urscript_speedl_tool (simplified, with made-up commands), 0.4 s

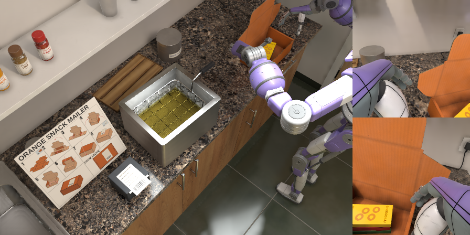R 548 1192 1322, -28 91 -31, -71 1 70, 89, tips 15 -5 125, 21 99 125, 4 98 125, -13 99 122. L 303 1125 1095, 40 80 44, 74 0 -67, 89, tips 15 5 125, 21 -99 126, 4 -98 125, -12 -99 121. Base. Camera 2234, 0 83 55, 100 1 0

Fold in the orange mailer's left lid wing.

right: speedl(in_tool([-0.018, 0.037, 0.044, 0.00, 0.00, -0.01]), a=5)
right: rq_move(20)
right: set_thumb([0.000, 0.000, 0.000])
right: set_index([0.000, 0.000, 0.000])
right: set_middle([0.000, 0.000, 0.000])
right: set_ring([0.000, 0.000, 0.000])
left: speedl(in_tool([0.008, -0.060, 0.030, 0.00, 0.00, 0.00]), a=5)
left: rq_move(20)
left: set_thumb([0.000, 0.000, 0.000])
left: set_index([0.000, 0.000, 0.000])
left: set_middle([0.000, 0.000, 0.000])
left: set_ring([0.000, 0.000, 0.000])
set_base([0.000, 0.000, 0.000])
